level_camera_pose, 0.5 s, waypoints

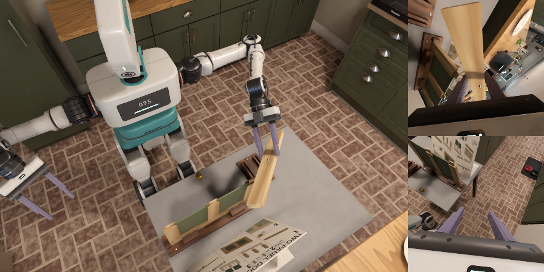R -478 812 284, 44 84 -31, -59 2 -81, 74. L 228 849 487, 17 49 -86, 81 -56 -15, 50. Base. Camera 1171, -2 83 56, 100 2 0
R380703321544584469441502419074 L557712372517549414581444485050 B500500500

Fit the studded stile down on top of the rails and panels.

R414687319548587492482501402060 L532709349507527404549415480040
